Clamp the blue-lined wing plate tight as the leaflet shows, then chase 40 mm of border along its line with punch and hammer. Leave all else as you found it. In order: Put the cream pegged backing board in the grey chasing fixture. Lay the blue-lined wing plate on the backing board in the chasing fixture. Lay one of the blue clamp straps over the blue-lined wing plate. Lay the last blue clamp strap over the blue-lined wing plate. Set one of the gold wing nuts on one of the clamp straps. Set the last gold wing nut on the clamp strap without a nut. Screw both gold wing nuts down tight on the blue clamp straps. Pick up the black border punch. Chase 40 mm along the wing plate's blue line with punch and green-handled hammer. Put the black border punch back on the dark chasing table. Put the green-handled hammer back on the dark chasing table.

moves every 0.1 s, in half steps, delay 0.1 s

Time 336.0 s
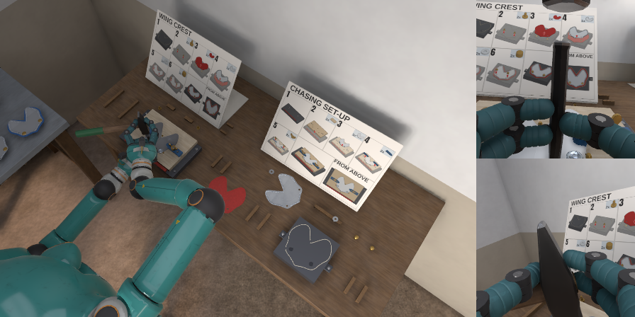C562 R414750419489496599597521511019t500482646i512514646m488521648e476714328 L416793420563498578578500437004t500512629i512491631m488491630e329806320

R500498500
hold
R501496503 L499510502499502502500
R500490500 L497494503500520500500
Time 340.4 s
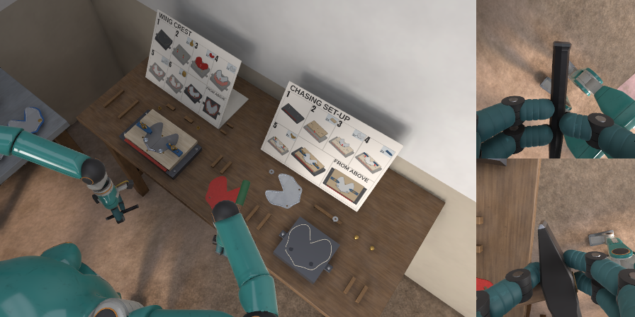C562 R487782324502600494452496412019t500482646i512514646m488521648e505703257 L397792353508598481540479411004t500512629i512491630m488491630e325704375

L500498500
B501498498
B504494494
B507489490
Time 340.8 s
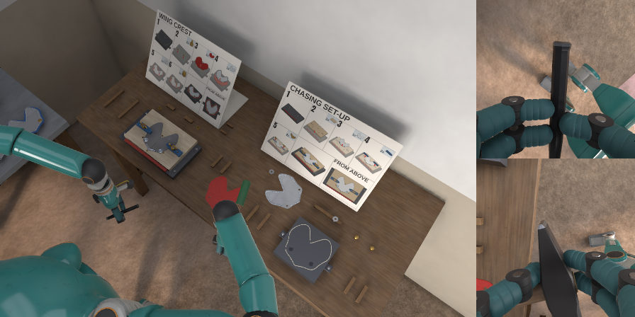C562 R488782324502600494452496412019t500482646i512514646m488521648e505703257 L398791353508598481540479411004t500512629i512491630m488491630e326704375

B510484487
B512480484
B514476480
B516472477
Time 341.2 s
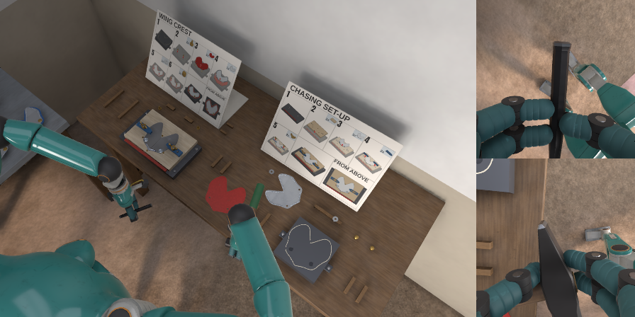C562 R499782321502600494448496414019t500482646i512514646m488521648e512703254 L410791354507598481536479409004t500512629i512491630m488491630e337704378

B517470475
B519467472
B520465470
B521464469
